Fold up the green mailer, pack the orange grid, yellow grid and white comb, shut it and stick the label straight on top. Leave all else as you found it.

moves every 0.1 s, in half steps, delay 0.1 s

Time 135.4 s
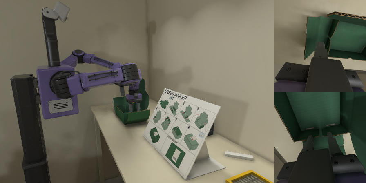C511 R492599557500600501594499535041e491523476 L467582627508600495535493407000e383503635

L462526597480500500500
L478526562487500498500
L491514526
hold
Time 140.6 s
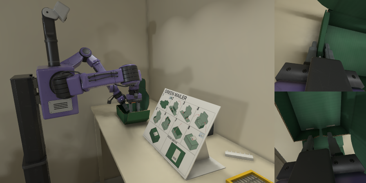C511 R492599557500600501594499535041e491524476 L476610612546587516534499406022e400500625

L502520510
hold
L500514508504498497497
L500508508
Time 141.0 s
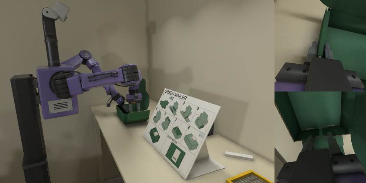C511 R492599557500600501594499535041e491524475 L476612612553583518534499406022e398504629

L500502508504498497490
L500500508504498497490
L502502508505498497491
L502502510505498497492
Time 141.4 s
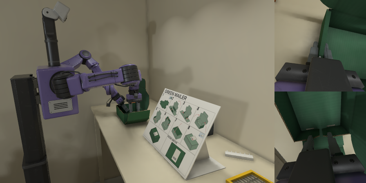C511 R492599557500600501594499535041e491524475 L476611612553583518535499406015e397504629

L502504510504498497493
L502504510504498497493
L504504507504498497494
hold
hold
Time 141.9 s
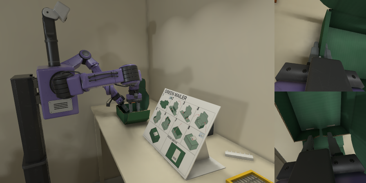C511 R492599557500600501594499535041e491524476 L476611613553583519534500406013e397504629

hold
L504504507
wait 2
L504512507502496498508
L505520505
L505530505
L505534503501498496508
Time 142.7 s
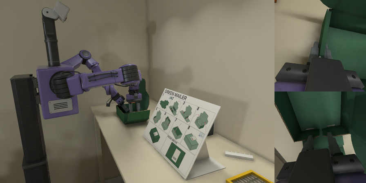C511 R492599557501600501594499535041e491524476 L476612613553583519534500406014e397504629

L505534503
hold
L505532505
R505504505500500500500 L505504505500500500500
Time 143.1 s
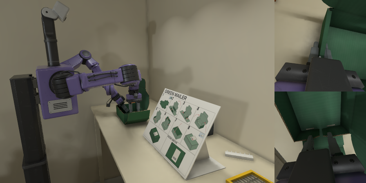C511 R492599557501600501594499535041e491524476 L476612613552583519534500406014e398504629

hold
hold
hold
hold
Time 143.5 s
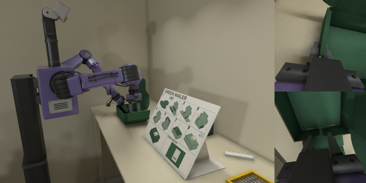C511 R492599557501600501594499535041e491524475 L476612613551584518534500406014e398504628

L515496503502502498516
L523488504
L523488504
L515492503
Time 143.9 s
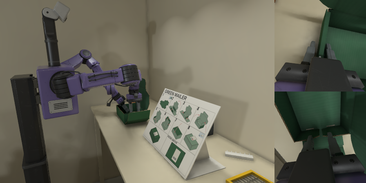C511 R493599557501600501594499535041e491524475 L477611613551584518534500406030e398503628

L506498501502500498500
hold
hold
hold
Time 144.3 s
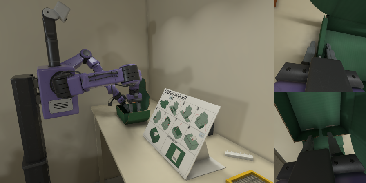C511 R493599557501600501594499535041e491524475 L479610613552583519534500406030e399503627

L500500500
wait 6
L500502500
hold
hold
R505478493500516502483 L496504493497500515514
